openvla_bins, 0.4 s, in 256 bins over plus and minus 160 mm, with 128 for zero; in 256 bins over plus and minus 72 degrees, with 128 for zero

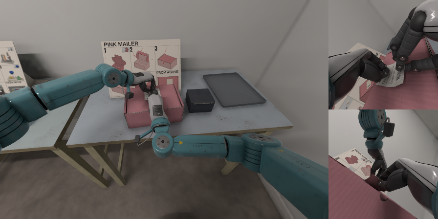R -48 -47 549, -14 -32 94, -3 -94 -33, 0, tips 16 41 124, 22 51 126, 5 53 125. L -60 -88 607, 25 48 84, -67 71 -22, 0, tips 15 -44 122, 22 -50 125, 4 -49 124. Base. Head -6 46. Camera 491, 0 -70 -72

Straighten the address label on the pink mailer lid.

128 124 129 108 131 126 9 127 122 129 129 134 129 128 132 129 128 128 128 128 128 128 0 129 127 128 128 129 128 128 128 128 128 128 128 128 128
